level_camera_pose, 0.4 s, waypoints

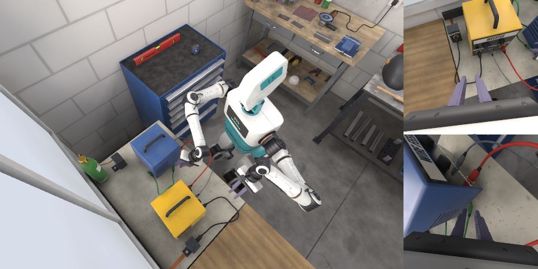R -85 1242 478, -51 86 5, 85 52 -12, 23. L 211 1104 273, -35 91 -24, -58 0 82, 26. Base. Camera 1314, 4 87 49, 100 -4 0
R479810370449586505585552488023 L553776318465591476442500582026 B500500500

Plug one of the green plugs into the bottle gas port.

R471823366450586504586550490023
